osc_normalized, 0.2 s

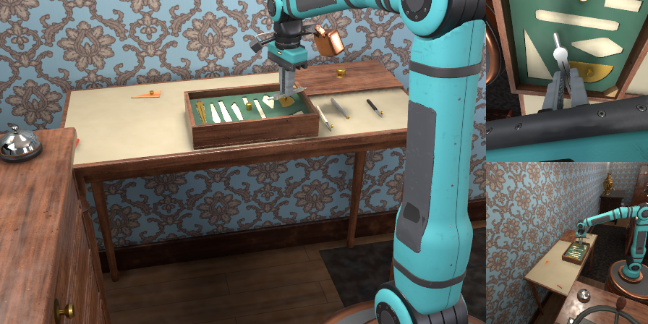R 660 -88 93, 0 -1 -100, 100 2 0, 12. Camera -411 651 688, 74 -42 -53, -50 -87 -2

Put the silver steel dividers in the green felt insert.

[0.098, 0.265, 0.003, -0.017, -0.001, 0.454, 0.84]
